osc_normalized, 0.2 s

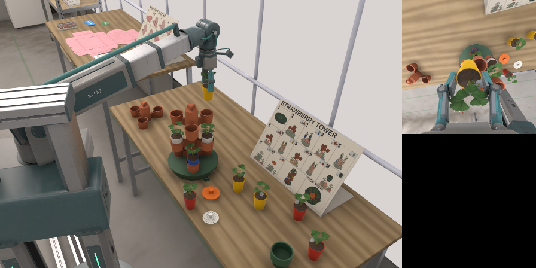R 347 -584 1060, 0 0 -100, -98 -20 0, 48. Base. Camera -874 -339 1729, 79 -14 -59, -18 -98 -2

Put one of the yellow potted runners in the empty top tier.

[-0.029, 0.263, 0.100, -0.006, 0.005, -0.100, 0.06, 0.000, 0.000, 0.000]
